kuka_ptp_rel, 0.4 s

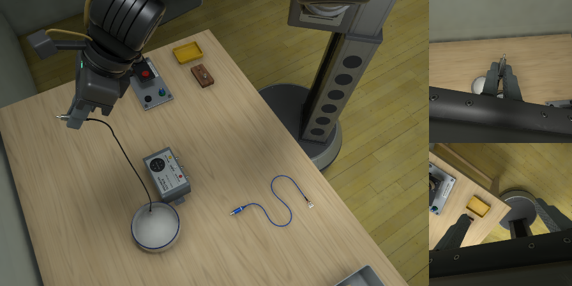R joints 133 -17 -129 74 -47 52 -172, 523 71 250, 0 0 -100, 0 -100 0, 110. L joints -2 130 -5 76 -55 23 118, 467 749 413, 50 33 -80, 42 -90 -11, 10. Torso joints 665. Camera 186 1012 871, 10 -49 -87, -98 -20 0

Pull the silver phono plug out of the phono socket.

R: PTP_REL {A1 0.14, A2 0.02, A3 0.04, A4 0.01, A5 -0.03, A6 0.11, A7 -0.01}
L: PTP_REL {A1 -2.91, A2 -0.18, A3 0.84, A4 -0.29, A5 0.88, A6 -0.25, A7 2.32}
L: GRIP(0.1)
SET_torso({t1 -1.1})
